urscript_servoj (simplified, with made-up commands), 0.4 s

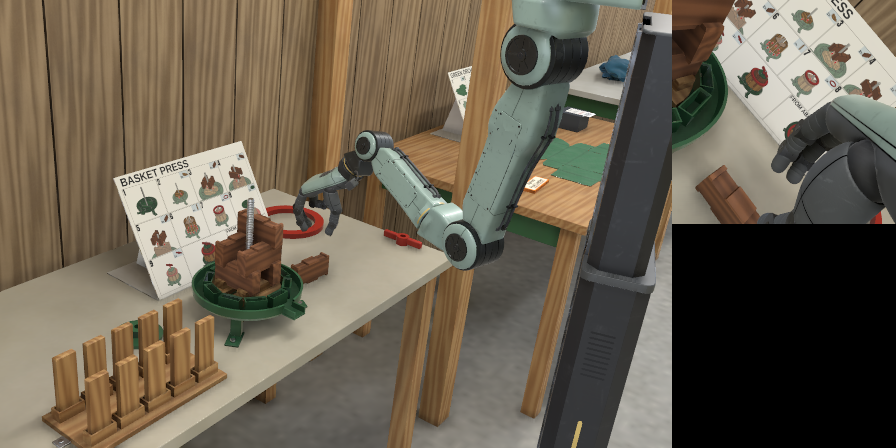R joints 32 6 107 14 -79 -29, 552 -223 155, 0 -9 -100, 100 -5 0, 42, tips 20 26 149, 31 86 150, 9 86 150, -13 48 80. Torso joints 748. Base. Camera -31 1373 930, 29 -86 -41, -93 -35 8
servoj([0.5570, 0.1108, 1.8719, 0.2424, -1.3723, -0.5109])
rq_move(163)
set_thumb([0.020, 0.026, 0.149])
set_index([0.031, 0.086, 0.150])
set_middle([0.009, 0.086, 0.150])
set_ring([-0.013, 0.048, 0.080])
set_torso([0.748])
set_base([0.000, 0.000, 0.0000])

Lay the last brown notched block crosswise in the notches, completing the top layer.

servoj([0.5919, 0.1048, 1.7049, 0.1520, -1.1772, -0.2535])
set_thumb([0.020, 0.026, 0.148])
set_index([0.031, 0.087, 0.150])
set_middle([0.009, 0.086, 0.149])
set_ring([-0.013, 0.048, 0.079])
set_base([0.000, 0.000, -0.0005])
